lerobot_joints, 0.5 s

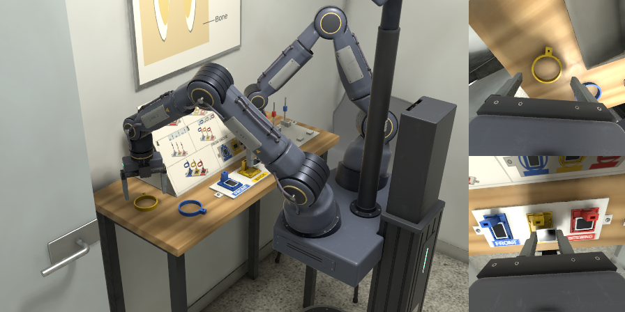R joints -37 39 -7 110 -18 44 47, 380 -15 913, 0 -1 -100, -1 -100 1, 40. L joints 9 37 -6 84 -19 55 -37, 521 339 911, 0 0 -100, -55 -83 0, 100. Torso joints 522. Base. Camera -602 1306 1868, 55 -68 -50, -78 -63 0
{"right_j1.pos": -37.3, "right_j2.pos": 39.1, "right_j3.pos": -7.0, "right_j4.pos": 109.6, "right_j5.pos": -18.5, "right_j6.pos": 43.9, "right_j7.pos": 46.5, "right_grip.pos": 36, "left_j1.pos": 9.0, "left_j2.pos": 37.4, "left_j3.pos": -6.4, "left_j4.pos": 84.1, "left_j5.pos": -18.8, "left_j6.pos": 55.0, "left_j7.pos": -37.2, "left_grip.pos": 91, "t1.pos": 521.6, "forward.pos": 0.0, "left.pos": 0.0, "turn_left.pos": 0.0}

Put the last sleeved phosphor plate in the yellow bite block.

{"right_j1.pos": -37.9, "right_j2.pos": 42.8, "right_j3.pos": -7.1, "right_j4.pos": 108.2, "right_j5.pos": -18.5, "right_j6.pos": 41.4, "right_j7.pos": 47.8, "right_grip.pos": 1, "left_j1.pos": 9.0, "left_j2.pos": 37.4, "left_j3.pos": -6.4, "left_j4.pos": 84.1, "left_j5.pos": -18.8, "left_j6.pos": 55.0, "left_j7.pos": -37.2, "left_grip.pos": 91, "t1.pos": 521.5, "forward.pos": 0.2, "left.pos": -0.1, "turn_left.pos": 0.0}
